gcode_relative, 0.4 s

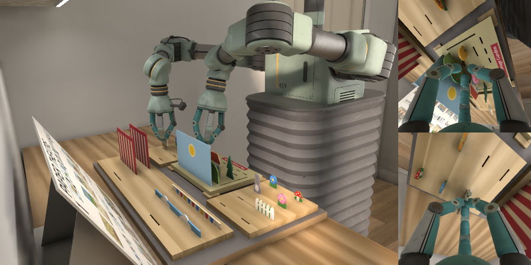R 456 -267 80, 0 0 -100, 100 0 0, 2, tips 0 -10 147, 7 5 146, -7 5 146. L 405 -58 113, 25 0 -97, -97 0 -25, 15, tips 0 15 147, 14 -8 147, -14 -8 147. Base. Camera 878 735 408, -47 -83 -28, -86 50 -4

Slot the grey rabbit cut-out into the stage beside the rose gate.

T1 G91 G1 X-25.1 Y58.4 Z27.2 A-0.4 B-1.4 C-0.1 S0.0
T1 M100 (middle) 2.0 -0.4 -0.7
T2 G91 G1 X0.6 Y90.2 Z16.3 A-0.1 B5.5 C0.4 S15.8
